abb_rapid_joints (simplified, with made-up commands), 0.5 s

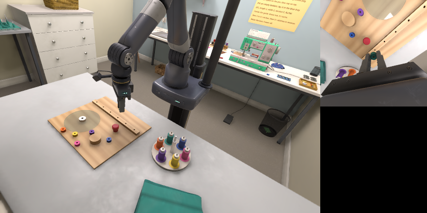R joints 5 35 95 -1 50 28, 481 -36 118, -1 -1 -100, -54 -84 1, 19. Torso joints 512. Base. Camera 889 354 546, -72 -37 -58, -54 83 14
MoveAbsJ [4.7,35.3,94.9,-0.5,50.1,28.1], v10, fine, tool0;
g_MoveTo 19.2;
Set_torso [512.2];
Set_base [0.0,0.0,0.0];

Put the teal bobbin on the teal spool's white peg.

MoveAbsJ [-6.5,32.7,99.4,-0.1,48.2,17.0], v200, fine, tool0;
g_MoveTo 13.6;
Set_base [-0.2,0.2,0.0];
